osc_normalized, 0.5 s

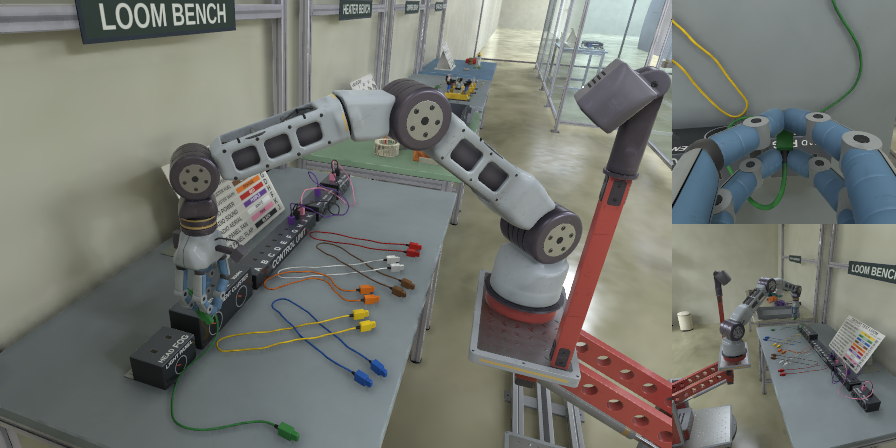R 852 424 169, 0 2 -100, 5 100 2, 0, tips 18 -5 146, 18 6 146, -18 9 147, -18 -8 147. Base. Camera 421 1015 679, 27 -86 -44, -94 -33 4

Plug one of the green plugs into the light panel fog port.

[0.467, -0.033, -0.134, -0.042, -0.439, 0.060, 1.00, 0.000, 0.000, 0.000, 0.000, 0.000, 0.000, 0.000, 0.000, 0.000, 0.000, 0.000, 0.000, 0.000, 0.000, 0.000]
